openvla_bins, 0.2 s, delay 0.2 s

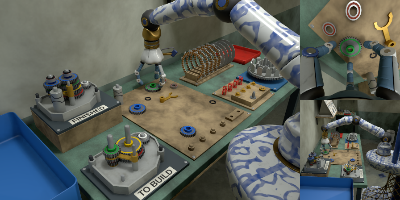R 11 -78 1091, 3 85 52, -36 49 -79, 77, tips 0 -47 147, 40 23 146, -40 24 146. Base. Camera 528, -3 -86 -51

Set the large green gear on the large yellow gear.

128 132 131 128 128 128 121 128 130 128 126 127 128 130 127 128 128 128 128
